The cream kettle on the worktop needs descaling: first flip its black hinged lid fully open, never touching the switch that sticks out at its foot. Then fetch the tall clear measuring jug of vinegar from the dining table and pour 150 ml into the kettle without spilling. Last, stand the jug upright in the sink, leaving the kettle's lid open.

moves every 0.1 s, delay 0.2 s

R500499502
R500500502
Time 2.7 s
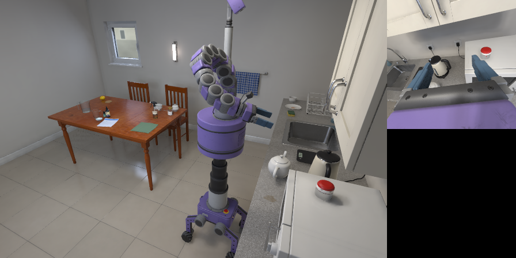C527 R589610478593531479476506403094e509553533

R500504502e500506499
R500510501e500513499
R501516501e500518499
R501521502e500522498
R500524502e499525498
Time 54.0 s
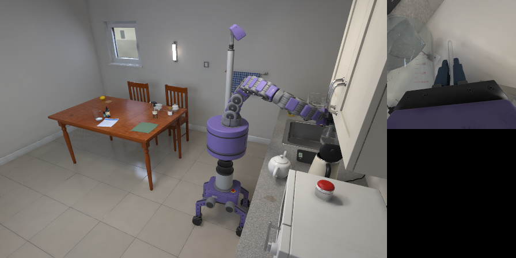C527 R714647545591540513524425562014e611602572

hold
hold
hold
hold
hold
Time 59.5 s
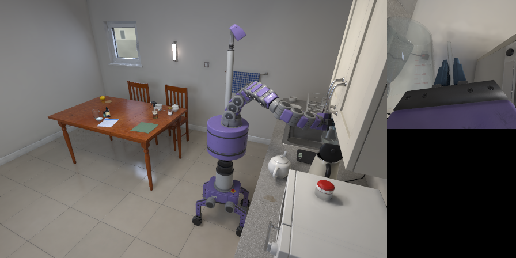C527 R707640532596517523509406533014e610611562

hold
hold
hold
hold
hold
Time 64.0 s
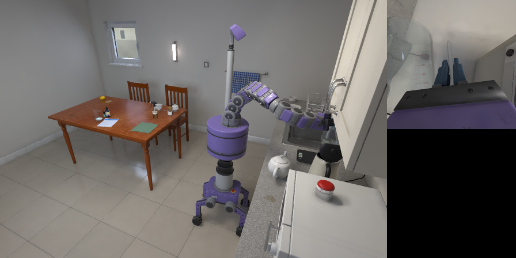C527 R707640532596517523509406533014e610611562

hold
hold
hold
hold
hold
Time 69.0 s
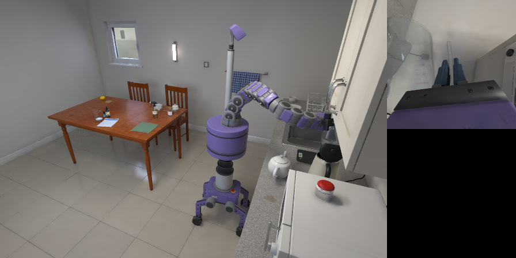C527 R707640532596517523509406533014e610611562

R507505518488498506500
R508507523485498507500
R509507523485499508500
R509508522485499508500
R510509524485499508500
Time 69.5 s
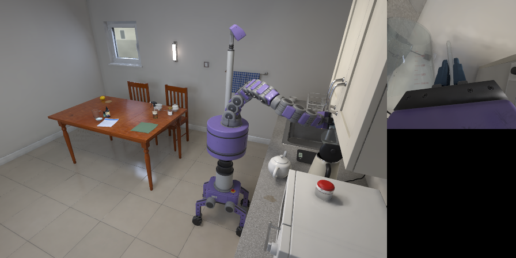C527 R710643539593529521516414549014e611604567

R510508524485500508500
R510509524486500508500
R510510523485500508500
R510510523485500508500
R509508522485500508500
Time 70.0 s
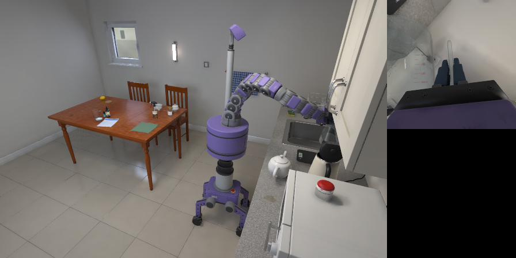C527 R717650551587548510527435571014e616594576

R509509523486500508500
R510510524485500508500
R510512526485500508500
R511516534486499508500
R512519541486499507500
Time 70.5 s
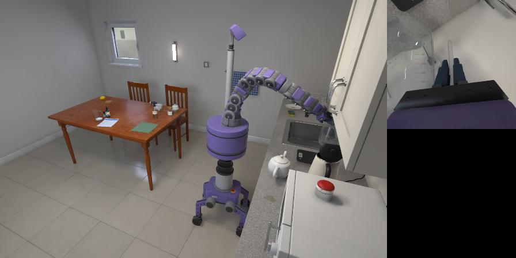C527 R722656563579561494535462586014e626587590

R511521545487499507500
R510521546489499506500
R510522546490498505500
R510523547491498505500
R512521545491499504500
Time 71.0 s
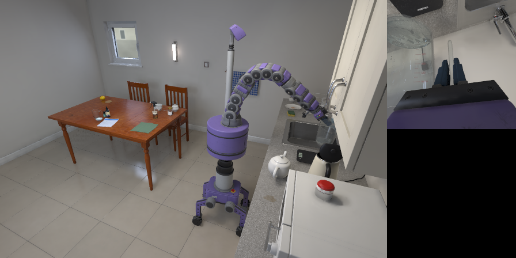C527 R728667582572567481537486592014e639586608

R513521546492499504500
R514521545493499504500
R515520544495499503500
R514516536496499502500
R512510529
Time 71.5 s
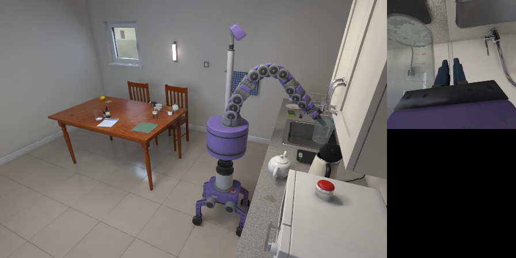C527 R736680607567569472535503594014e655592638

R511507525498500500500
R510507523
R509509522499499500500
R511507522
R510508522
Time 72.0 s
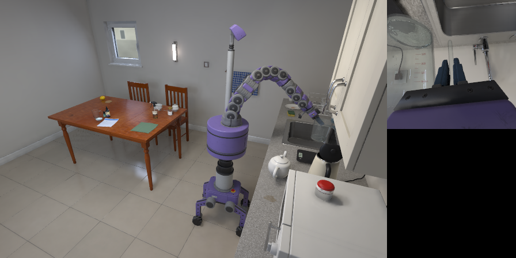C527 R745689625565569469535508593014e662606664

R511510523499499501500
R512512525
R514510525
R516510529
R519510533
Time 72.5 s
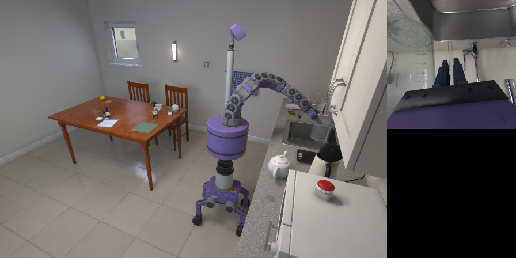C527 R752695640565570470534509594014e662620672

R521511534
R523510536e525519496
R520508530e524516500
R511503515500500499500e514509501
hold
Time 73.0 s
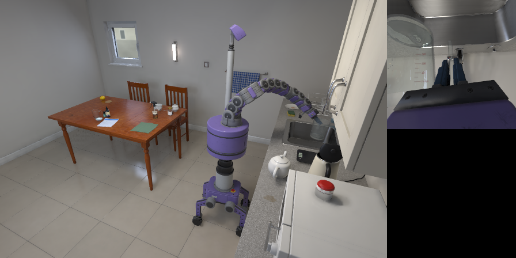C527 R763704659565570470534509594014e672629671

hold
hold
hold
R498497499499500500500
R498497498
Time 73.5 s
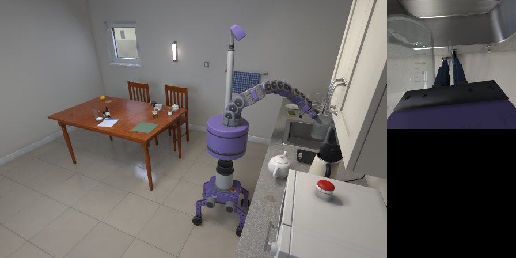C527 R765704661565569470534508594014e672629671

R498497497
hold
hold
hold
hold
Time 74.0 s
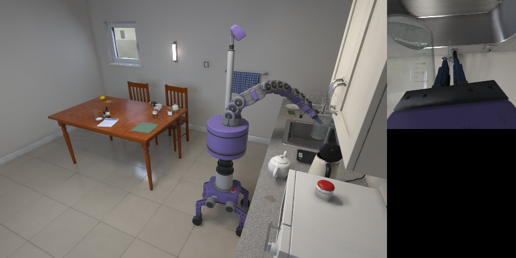C527 R765704660565569470534509594014e672629671

hold
hold
hold
hold
hold
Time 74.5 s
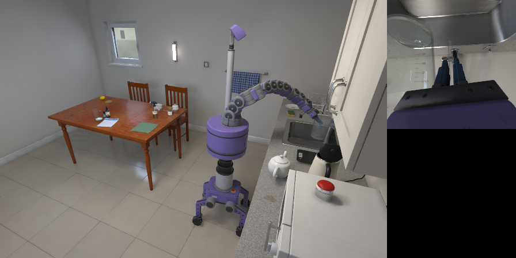C527 R765704661566569470534509594014e672629671

hold
hold
hold
hold
hold
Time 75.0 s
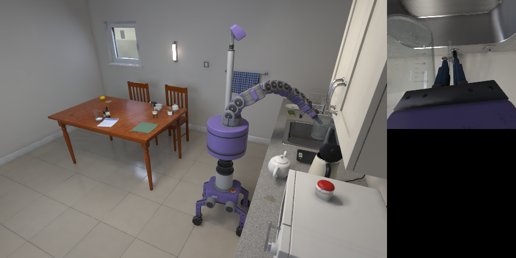C527 R765704661566569470534509594014e672629671

hold
hold
hold
hold
hold
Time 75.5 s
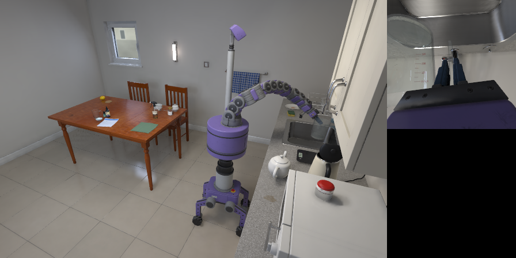C527 R765704661566569470534509594014e672629671

R506515495498500500500e514516494
R514534491e526530489
R517543489e525541481
R514541489498501500500e521548479
R511538489
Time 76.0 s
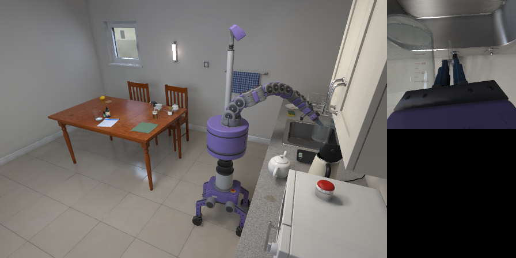C527 R770715659565569469534510594014e680640666

R510537493
R507536493
R505534494
R503532495
R501531498
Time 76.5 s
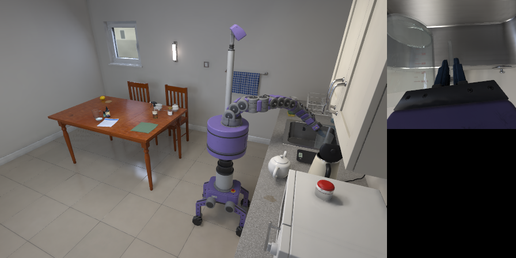C527 R776736654565569468535511593014e687663659

R500531498499500500500
R500529498
R499517499
R499503499499500499500e510491512
hold
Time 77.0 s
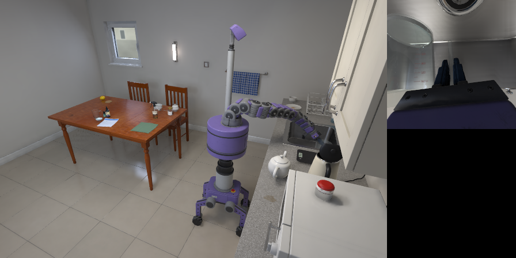C527 R778755654565569468535511593014e688679657

hold
R498497500
hold
hold
R498498499
